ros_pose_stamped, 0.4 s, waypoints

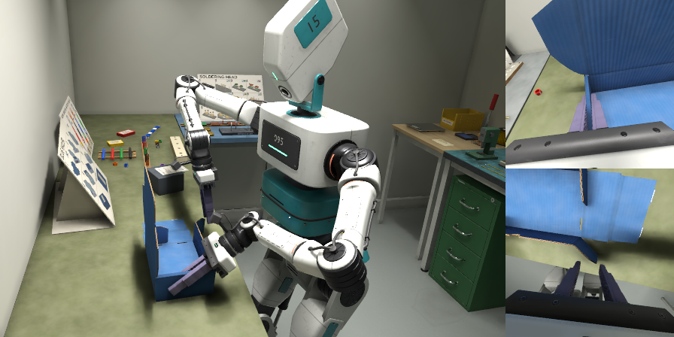R 289 -158 885, -11 13 -99, -20 -97 -11, 46. L 503 113 856, 79 -14 -59, -18 -98 -1, 9. Base. Camera 819 1014 1564, -47 -80 -36, -87 48 6
right_pose: {position: {x: 0.2887, y: -0.1581, z: 0.8847}, orientation: {x: -0.992, y: 0.097, z: 0.060, w: 0.060}}
right_gripper: {position: 0.0455}
left_pose: {position: {x: 0.5026, y: 0.1131, z: 0.8556}, orientation: {x: 0.889, y: -0.085, z: 0.449, w: 0.037}}
left_gripper: {position: 0.0086}
base: {forward: 0.0000, left: 0.0000, turn_left: 0.000}

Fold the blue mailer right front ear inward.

right_pose: {position: {x: 0.3194, y: -0.1901, z: 0.8452}, orientation: {x: -0.994, y: 0.102, z: -0.023, w: 0.010}}
left_pose: {position: {x: 0.5024, y: 0.1131, z: 0.8528}, orientation: {x: 0.891, y: -0.089, z: 0.444, w: 0.034}}
left_gripper: {position: 0.0040}
base: {forward: 0.0001, left: 0.0000, turn_left: 0.000}
